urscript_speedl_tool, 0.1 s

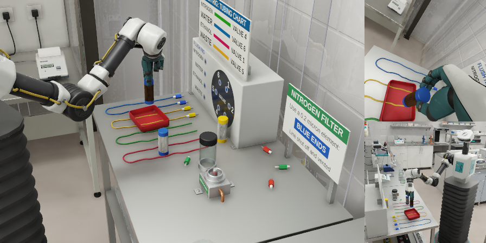R -115 687 1452, -1 100 0, -8 0 100, 25, tips 15 28 124, 24 68 125, 7 68 125, -10 42 56, -22 42 51. Base. Camera 865, 0 51 86, 100 0 0

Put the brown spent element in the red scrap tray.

speedl(in_tool([0.025, 0.055, 0.135, 0.00, 0.00, 0.00]), a=5)
rq_move(227)
set_thumb([0.000, 0.000, 0.000])
set_index([0.000, 0.000, 0.000])
set_middle([0.000, 0.000, 0.000])
set_ring([0.000, 0.000, 0.000])
set_little([0.000, 0.000, 0.000])
set_base([0.000, 0.000, 0.00])
